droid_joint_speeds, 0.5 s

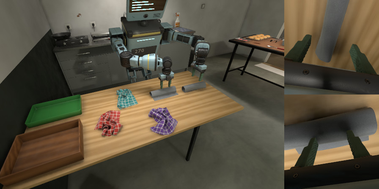R joints 104 6 -87 71 -102 88 -114, 546 11 68, 1 0 -100, 2 100 0, 60. L joints 105 41 -80 80 -98 92 -51, 585 278 113, -1 -1 -100, -100 0 1, 80. Torso joints 422. Base. Camera 1370 -480 681, -76 26 -59, 35 94 -4

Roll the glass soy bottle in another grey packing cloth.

[0.00, 0.02, 0.00, 0.06, 0.00, 0.01, 0.04, 0.46, 0.00, 0.00, 0.00, 0.00, 0.00, 0.00, 0.00, 0.28, 0.000, 0.000, 0.000, 0.000]
